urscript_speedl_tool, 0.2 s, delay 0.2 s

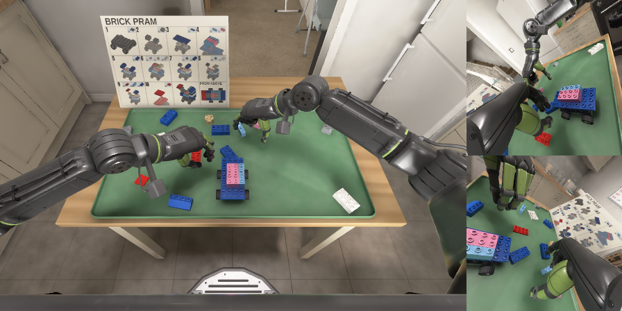R 50 500 430, -10 99 5, -89 -11 45, 53, tips 15 1 125, 15 93 125, 6 44 74, -10 40 66, -21 39 59. L -78 469 312, 23 96 18, -75 29 -59, 15, tips 15 -32 124, 23 -61 125, 7 -61 125, -10 -40 66, -21 -39 59. Base. Head 0 55. Camera 594, 0 82 57, 100 0 0

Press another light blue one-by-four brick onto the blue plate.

speedl(in_tool([-0.044, 0.067, 0.005, 0.09, -0.02, 0.54]), a=5) # right
rq_move(110) # right
set_thumb([0.000, 0.000, 0.000]) # right
set_index([0.000, 0.000, 0.000]) # right
set_middle([0.000, 0.000, 0.000]) # right
set_ring([0.000, 0.000, 0.000]) # right
set_little([0.000, 0.000, 0.000]) # right
speedl(in_tool([-0.007, 0.027, 0.041, 0.48, 0.06, 0.13]), a=5) # left
rq_move(255) # left
set_thumb([0.007, -0.028, -0.014]) # left
set_index([-0.003, 0.015, -0.007]) # left
set_middle([-0.003, 0.017, -0.006]) # left
set_ring([0.000, 0.001, -0.008]) # left
set_little([0.002, 0.003, -0.009]) # left
set_base([0.000, 0.000, 0.00])
set_head([0.00, 0.00])
